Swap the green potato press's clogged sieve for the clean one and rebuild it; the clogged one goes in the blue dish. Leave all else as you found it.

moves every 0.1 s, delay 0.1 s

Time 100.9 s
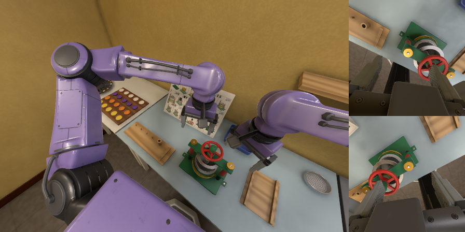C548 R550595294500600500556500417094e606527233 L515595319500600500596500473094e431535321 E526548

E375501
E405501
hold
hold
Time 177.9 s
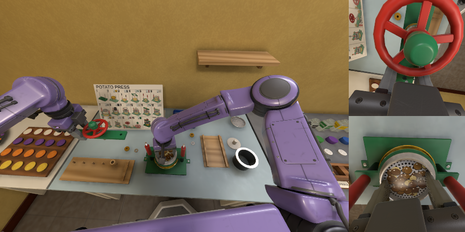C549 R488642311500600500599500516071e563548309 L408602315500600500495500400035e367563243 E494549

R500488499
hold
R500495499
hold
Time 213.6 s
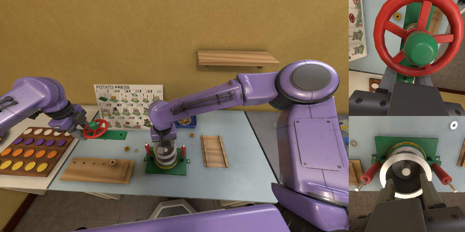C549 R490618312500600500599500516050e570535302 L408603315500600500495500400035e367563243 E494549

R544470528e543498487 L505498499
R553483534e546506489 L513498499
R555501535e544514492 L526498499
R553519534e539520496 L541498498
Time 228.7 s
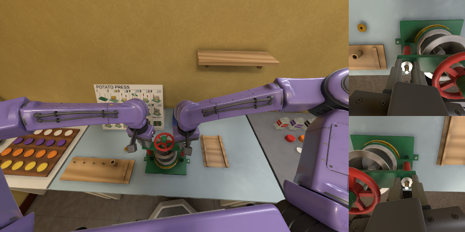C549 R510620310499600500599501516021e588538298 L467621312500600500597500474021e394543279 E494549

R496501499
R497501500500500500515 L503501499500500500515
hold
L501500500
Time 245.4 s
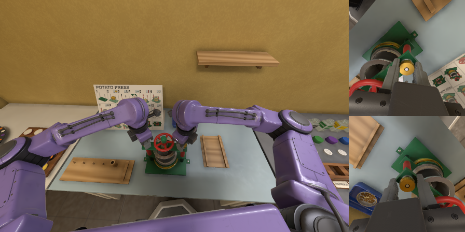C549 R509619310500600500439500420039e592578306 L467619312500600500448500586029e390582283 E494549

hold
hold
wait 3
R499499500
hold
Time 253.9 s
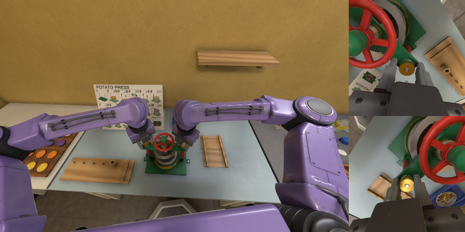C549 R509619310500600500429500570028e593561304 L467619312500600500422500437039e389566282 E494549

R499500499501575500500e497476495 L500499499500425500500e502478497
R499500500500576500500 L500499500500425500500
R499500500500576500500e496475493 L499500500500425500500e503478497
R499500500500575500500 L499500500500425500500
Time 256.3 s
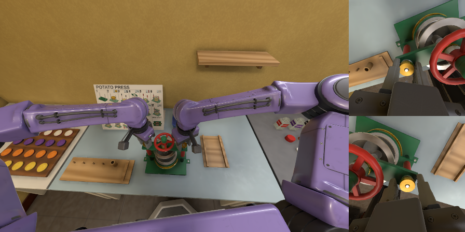C549 R509619310500600500582500557039e590544300 L467619312500600500576500435028e391550280 E494549

R500500500500425500500e506529508 L500500500500575500500e495526504
R500500500500425500500 L500500500500575500500
R500500499500425500500e504527507 L500500500500575500500e497525503
R500500499500425500500 L500500500500575500500
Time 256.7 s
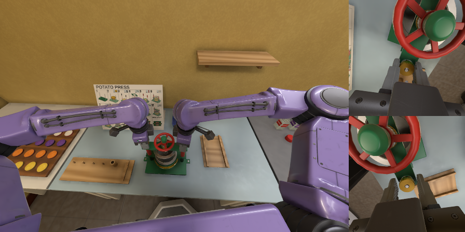C549 R509619310500600500502500600039e592554303 L467619312500600500492500400028e389559281 E494549

R500500499500425500500e503527505 L500500500500575500500e498525504
R500501500500425500500 L500500500500575500500
R500501500500425500500e501527504 L500500500499575500500e500524504
R500500500500425500500 L500500500499575500500
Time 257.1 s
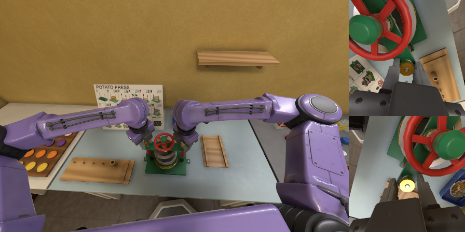C549 R509619310500600500435500576039e593561304 L467619312500600500428500431028e389565282 E494549

R500500500500425500500e501526503 L500500500500575500500e501525503
R500500500500425500500 L500500500500575500500
R500500500500425500500e498528502 L500500500500576500500e503527502
R500500500500426500500 L500500500500575500500
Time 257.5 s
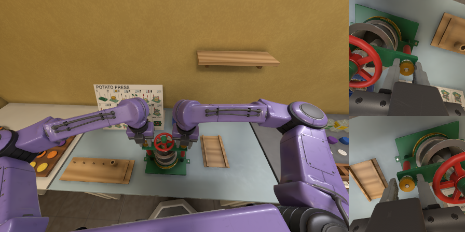C549 R509619310500600500400500492039e593570305 L467619312500600500402500518028e389575283 E494549

R500500500500431500500e497526501 L500500500500570500500e503525501
R500500499500440500500 L500500500500561500500
R500500499500459500500 L500500500500541500500
R500500500500478500500 L500500500500522500500
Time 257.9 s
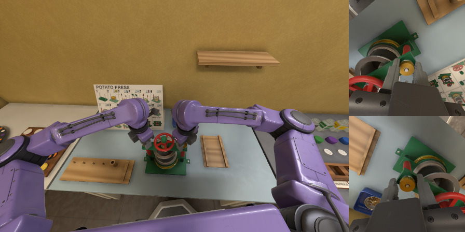C549 R509619310500600500428500431039e592577306 L467619312500600500435500576028e390580283 E494549

hold
hold
R500500500
hold
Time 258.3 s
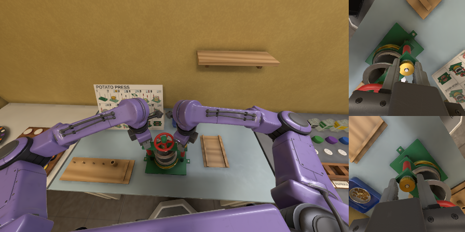C549 R510619310500600500443500418039e592578306 L468619312500600500451500587028e391582284 E494549

R500500500500501500481 L500500500500499500511
R500500500501503500500 L500500500500497500500
R500500500501512500500 L500500500500488500500
R500500500501526500500e501493500 L500500500500474500500e497494499
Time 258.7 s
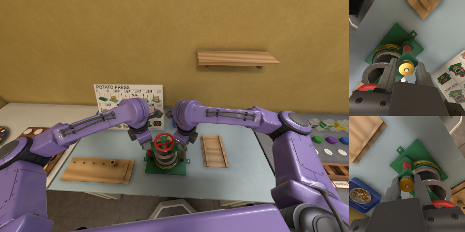C549 R510619310500600500441500419029e592578306 L467619312500600500450500587039e391582284 E494549

R500500500500543500500 L500500500500457500500
R500500500500558500500e502482499 L499500500500442500500e495483498
R500500500500568500500 L500500500500432500500
R500500500500573500500e503475498 L500500500500427500500e495478499
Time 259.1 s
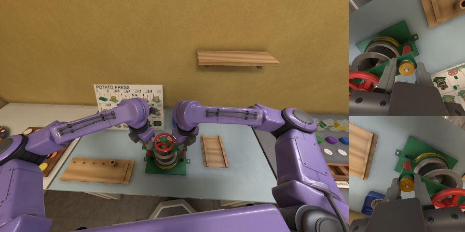C549 R509619310500600500411500455029e593574306 L467619312500600500416500554039e390578284 E494549

R500500500500575500500 L500500500500425500500
R500500500500575500500e501477497 L499500500500425500500e497478498
R500500500500575500500 L499499500501425500500
R500500500501575500500e500477497 L500499500501425500500e499478497
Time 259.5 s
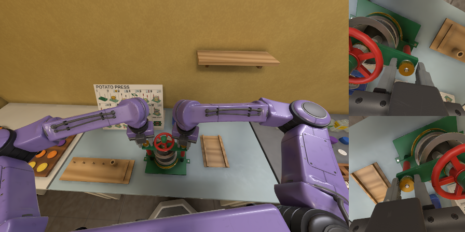C549 R509619310500600500411500545029e593564305 L467619312500600500406500465039e389569283 E494549

R500500500501575500500 L501499500501425500500
R500500500501575500500e499476496 L500500500500425500500e501478497
R500500500501575500500 L500500500500425500500
R500500500501575501500e498476494 L500500500500425500500e502478497
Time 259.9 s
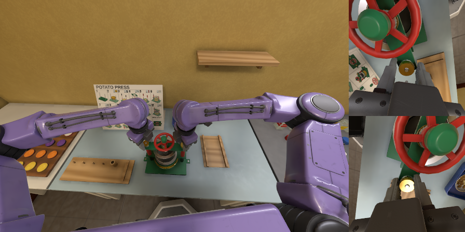C549 R509619310500600500473500596029e593556303 L467619312500600500464500407039e389561282 E494549

R500500500501575501500 L500499500500425500500
R500500500501575500500e496476493 L500499500500425500500e502479497
R500500500500575500500 L500499500500425500500
R500500500500575500500e493475492 L500500500500425500500e505477496
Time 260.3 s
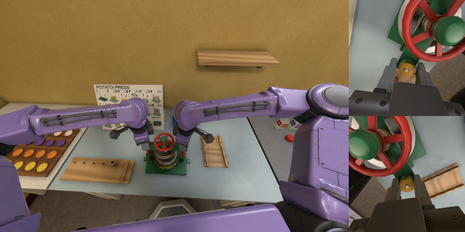C549 R509620310500600500545500589029e592550302 L467619312500600500535500406039e390555281 E494549

R500500499500575500500 L500500500500425500500
R500500499500575500500e491473490 L500500500500425500500e506476494
R500500499500576500500 L500500500500425500500
R500500499500576500500e489473489 L500500500501425500500e508476494
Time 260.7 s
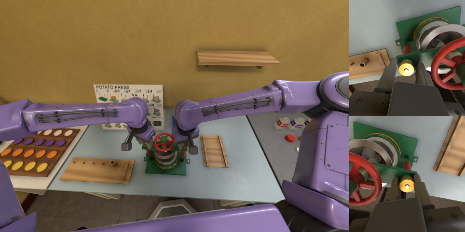C549 R509619310500600500596500527029e589541299 L467619312500600500593500464039e392547279 E494549

R500499499500572500500 L500499500501428500500
R500499499500566500500e489476488 L500499500501434500500e509478493
R500500500500550500510 L500499500500450500481
hold
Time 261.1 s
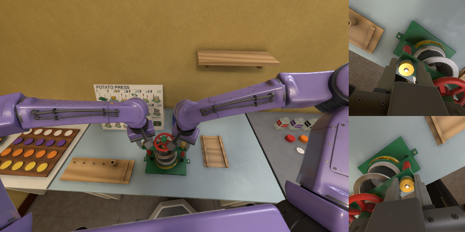C549 R510619310500600500583500444037e585531294 L467619312499600500588500547028e396538277 E494549

R500500500501502500500 L500500499500498499500
R500500500500478500500e506509505 L500500500500522500500
R500500499500457500500 L500500500500543500500e491517505
R500500500500442500500 L500500500500558500490
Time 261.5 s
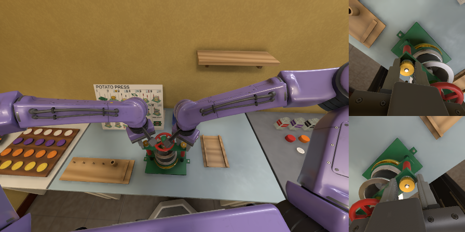C549 R509619310500600500585500447039e584530294 L467619312500600500590500544027e396537277 E494549

R500500500500432500500e513528513 L500500500500568500500e489526507
R500500500500427500500 L500500500500573500500
R500500500500425500500e511531512 L500500500500575500500e490528506
R500500500500425500500 L500500500500575500500
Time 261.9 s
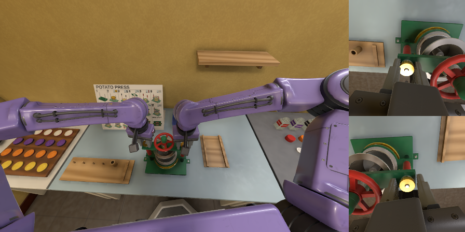C549 R509620310500600500598500518039e588538298 L467619312500600500596500472027e393545279 E494549

R500500500500425499500e508529510 L500500500500575500500e493527506
R500500500500425499500 L500500500500575500500
R500500500500425499500e506528509 L500500500500575500500e495526505
R500500500500425500500 L500500500500575500500
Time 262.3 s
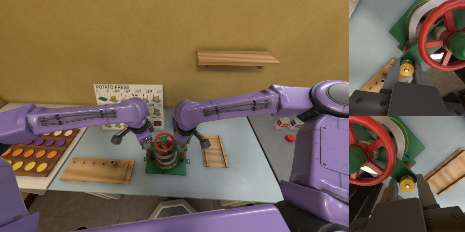C549 R509619310500600500543500590039e592549302 L467619312500600500533500406027e390555281 E494549

R500500499500425500500e505528507 L500500500500575500500e497525504
R500500499500425500500 L499500500500575500500
R500500500500425500500e501528506 L499500500500575500500e499525503
R500500500500425500500 L499500500500575500500
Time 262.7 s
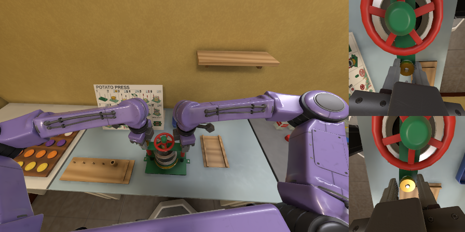C549 R509620310500600500461500592039e593558303 L467620312500600500452500412027e389563282 E494549

R500500500500425499500e501526504 L499500500500575500500e500524504
R499500500500425499500 L499500500500575500500e501525503
R499500500500425499500 L500500500500575500500
R499501500500425500500e499526503 L500500500500575500500e501524503
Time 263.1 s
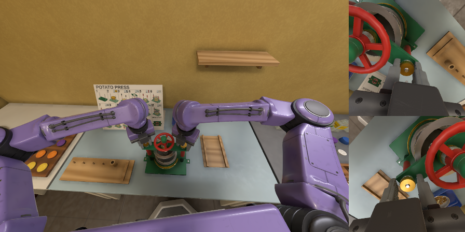C549 R509619310500600500410500543039e593564305 L467620312500600500406500466027e388568282 E494549

R500501500500425500500 L500500500500575500500
R500501500500425500500e500528500 L500500500500575500500e503524502
R500500500500428500500 L500500500500572500500
R500500499500434500500e497525501 L500500500500567500500e504524501
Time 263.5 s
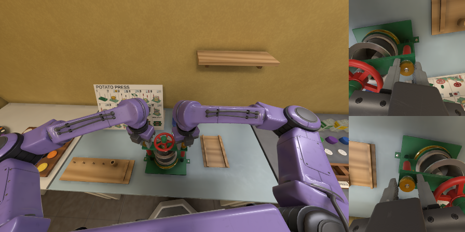C549 R510620310500600500408500461039e593572305 L467620312500600500412500547027e389576283 E494549

R500500500500449500500 L500500500500552500500
R500500499500469500500 L500500500500532500500
R500500500500486500500
hold
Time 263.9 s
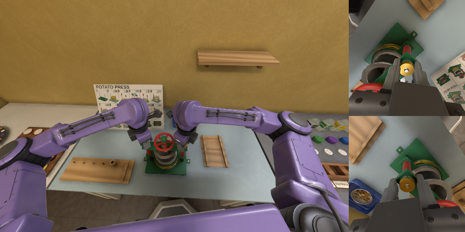C549 R509619310500600500441500419039e592578305 L467619312500600500450500587027e390582283 E494549

R500500500
hold
R500500500500501500481 L500500500500500500512
R500500500500502500500 L500500500500498500500
R500500500500506500500 L500500500500494500500
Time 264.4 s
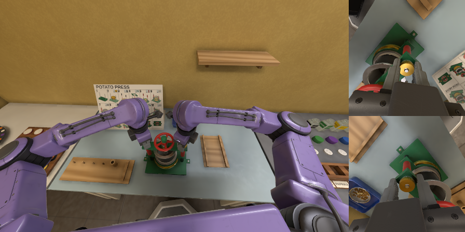C549 R510619310500600500443500418030e592579306 L467619312500600500451500587038e390582283 E494549

R500500500500519500500 L500500500500481500500
R500500500500535500500e501488500 L500500500500466500500e499490500
R500500500500552500500 L500500500500448500500
R500500500500564500500e502479500 L500500500500436500500e496481499
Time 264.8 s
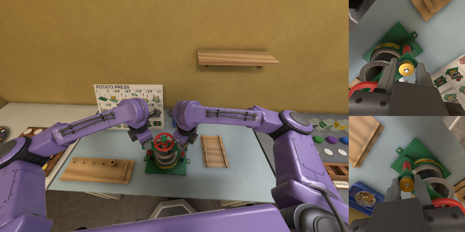C549 R509619310500600500430500429029e593577306 L467619312500600500438500578039e390580283 E494549

R500500500500571500500 L499500500500429500500
R500500500500574500500e501476498 L499499500500426500500e496477499
R500500500500575500500 L500499500500425500500
R500500500500575500500e500476497 L500499500500425500500e499477499
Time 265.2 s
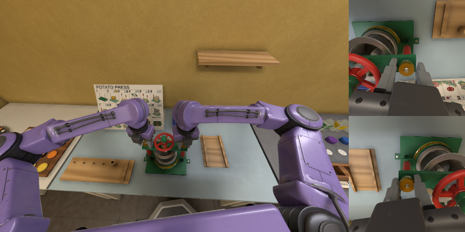C549 R509620310500600500400500505029e593567305 L467620312500600500400500506039e389572283 E494549

R500500500500575500500 L500500500500425500500
R500500500500575500500e499477497 L500500500500425500500e502478498
R500500500500575500500 L500500500500425500500
R500500500501575500500e498477495 L500499500500425500500e502478498
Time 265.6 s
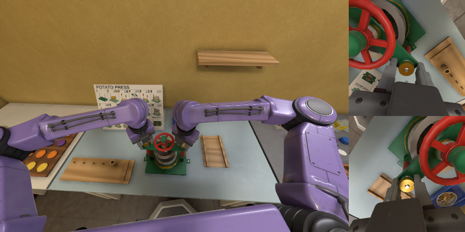C549 R509620310500600500429500571029e593561304 L467620312500600500422500437039e389566282 E494549

R500500500501575500500 L500499500500425500500
R500500500501575500500e497476494 L500500500500425500500e503478497
R500500500501575500500 L500500500500425500500
R500500500501575500500e495475493 L500500500500425500500e504478497
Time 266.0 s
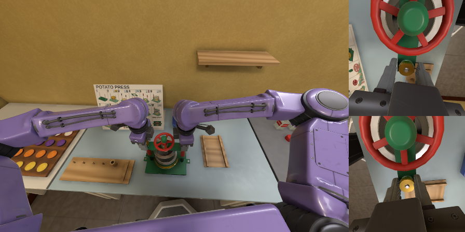C549 R509619310500600500505500600029e592553303 L467619312500600500494500400039e389558281 E494549

R500500500501575500500 L500499500500425500500
R500500500501575500500e493474492 L500499500500425500500e506478496
R500500500501575500500 L500500500500425500500
R500499500500575500500e490473490 L500500500500425500500e507477495
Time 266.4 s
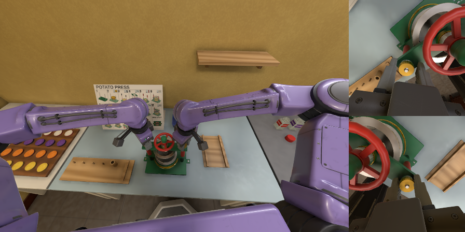C549 R509620310500600500578500563029e590545300 L467620312500600500570500429039e391550280 E494549

R500499499500575500500e489472489 L500500500500425500500
R500499499500574500500 L499499500500426500500
R500499499500570500500e487473488 L500499500500431500500e510476493
R500499500500561500510 L499499500500440500481
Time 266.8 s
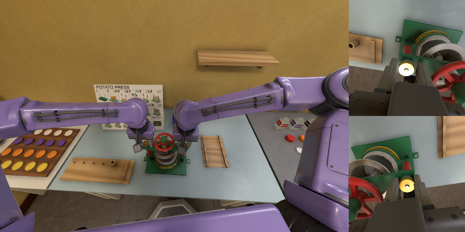C549 R509620310500600500597500475029e586533295 L467620312500600500599501515039e395540278 E494549

R500499500500540500500 L500500500500461500500
R500500500500516500500 L500500500500484500500
R500500500500489500500e503506503 L500500500500511500500
R500501500500468500500 L500500500500532500500e492514503
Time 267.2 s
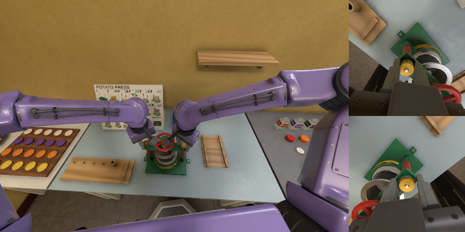C549 R510620310500600500577500437039e584529294 L467620313500600500584501554027e397537277 E494549

R500500500500449500500 L500500500500550500500
R500500500500438500500e512525512 L500500500500562500490e488524506
R500500500500431499500e511527513 L500500500500569500500
R500500500500429499500 L500500500500571500500
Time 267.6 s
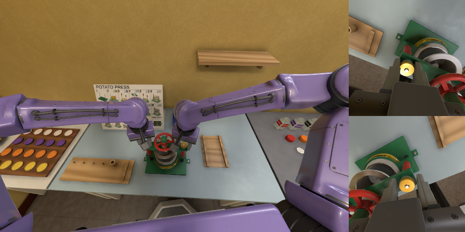C549 R509620310500600500599500486039e588537297 L467620312500600500600500503027e393544279 E494549

R500500500500428500500e509528511 L500500500500572500500e491525505
R500500500500428500500 L500500500500572500500
R500500499500428500500e508528509 L500500500500572500500e493526505
R500500500500428500500 L500500500499572500500
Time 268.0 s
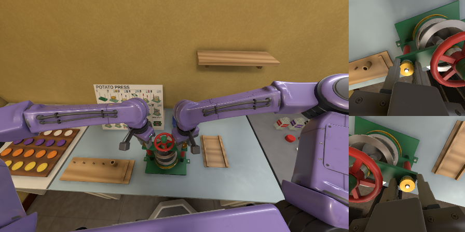C549 R509620310500600500585500553039e590543300 L467620312500600500578500438027e391550280 E494549

R500500500500428500500e506528508 L500500500499572500500e495525504
R500500500500429500500 L500500500499572500500
R500500500500429499500e504526507 L500500500499572500500e496524503
R500500500500428499500 L500500500499572500500
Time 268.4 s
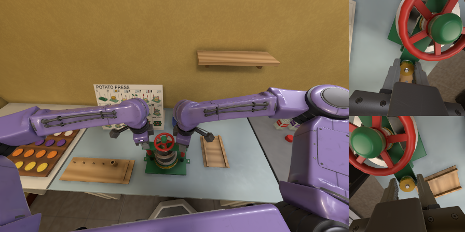C549 R509620310500600500511500599039e593554303 L467620312500600500500500400027e389559281 E494549

R500500500500428499500e502526506 L500500500499572500500e498524503
R500501500500430500500 L500500500499572500500
R500501500500437500500 L500500500500566500500
R500501500500448500500e501518503 L500500500500556500490e501518502
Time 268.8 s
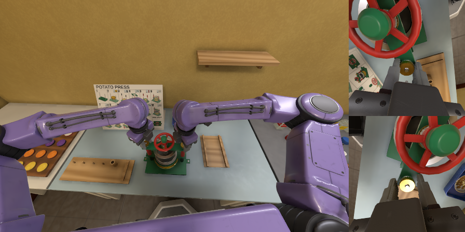C549 R510620310500600500437500577039e593561304 L467619312500600499430500428030e389566282 E494549

R500500500500466500500 L500501499500537500500
R500500499500482500500
hold
hold
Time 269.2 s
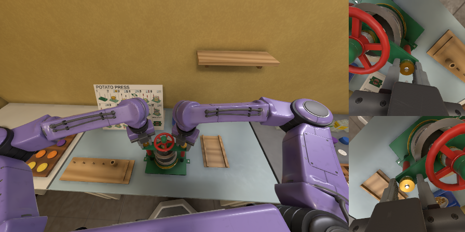C549 R509620310500600500413500548039e593565305 L467620312500600500408500461028e389569283 E494549

hold
hold
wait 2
R500500500500502500481 L500501499500497500512
R500499500499506500500 L500501499500493500500
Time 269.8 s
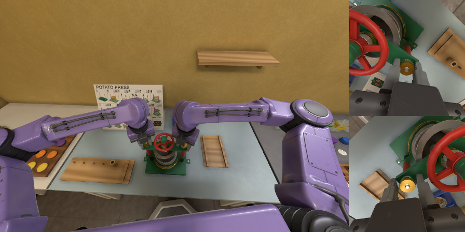C549 R509620310500600500412500547039e593565305 L467620312500600500407500463033e389569283 E494549

R500499500499519500500 L500500500500480500500
R500499500500534500500e498490499 L500499500500465500500
R500499500500551500500 L500499500500449500500e500484498
R500499500500562499500 L500499500501438500500
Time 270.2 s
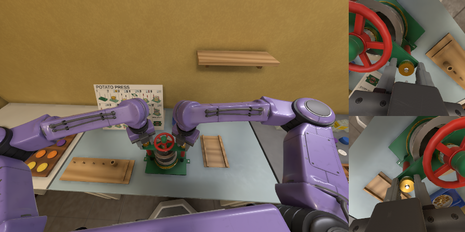C549 R509620310500600500425500566029e593562304 L467620312500600500418500442039e389566282 E494549

R500499500500569500500 L500500500500432500500e502480498
R500499500500571500500e497474495 L500500500500429500500
R500499500500572500500 L500500500500428500500
R500499500500572500500e496475494 L500500500500428500500e503478497
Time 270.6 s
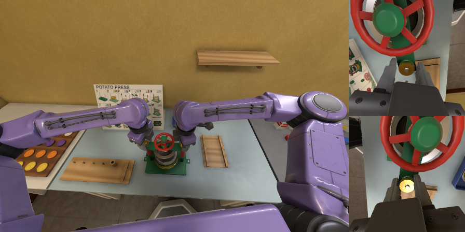C549 R509620310500600500480500598029e593556303 L467620312500600500470500405039e389561282 E494549

R500499500500572500500 L500499500500428500500
R500499499500572500500e494476493 L500499500500428500500e504479496
R500499499500572500500 L500499500500428500500
R500499499500572500500e493475492 L500500500500428500500e506478495
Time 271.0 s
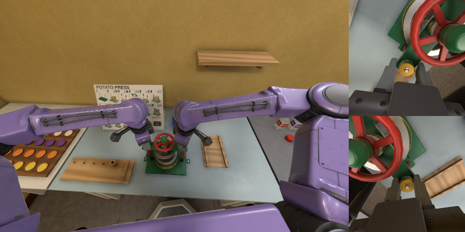C549 R509620310500600500565500576029e591546301 L467620312500600500556500417039e391552280 E494549

R500499499500572500500 L500500499500428500500
R500499499500572500500e490474490 L500500499500428500500e507477495
R500499499500573500500 L499500499500428500500
R500499499500572500500e488473488 L500499500500430500500e509478494
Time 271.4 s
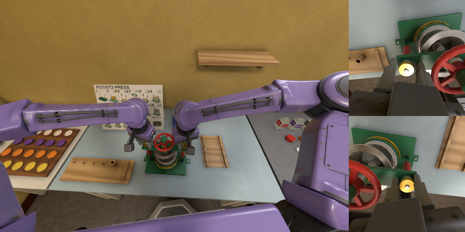C549 R509620310500600500598500518029e588539298 L467620312500600500596500473039e393546279 E494549

R500499500500565500500 L499499500500437500500
R500499500500553499500e490480490 L500499500500448500500
R500499501500535499500 L500500500501466500500
hold
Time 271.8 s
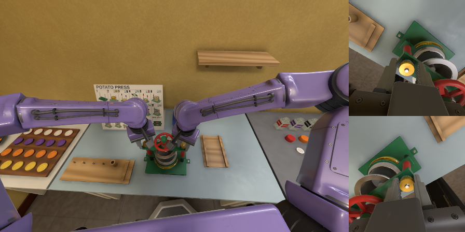C549 R509620310500600500585500448028e585531295 L467620312500600500590500544039e396538277 E494549

L500500500500494500500
hold
R500499500
hold
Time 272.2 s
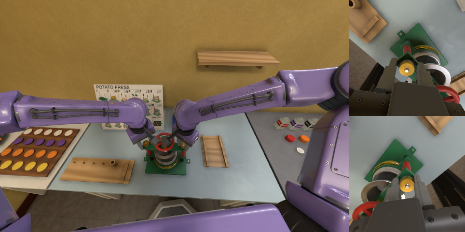C549 R509620310500600499576499435029e584530294 L467620312500600500582500558039e397537277 E494549

R500499500500501500510 L500500500500501500481
R500499500500499500500 L500500500500503500500
R500499500500489500500 L500500499500512500500e497506502
R500500500500474500500 L500500499500527500500
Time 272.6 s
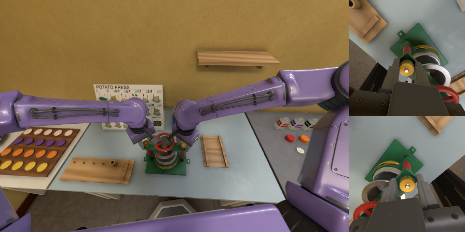C549 R509620310500600499576499435039e584530294 L467620312500600500582500557029e397537277 E494549

R500500500500458500500e510518509 L500500499500543500500e491518505
R500500500500445500500 L500500500500556500500
R500500499500437500500e513527512 L500500500500564500490e490525506
R500500500500433500500 L500500500500568500500
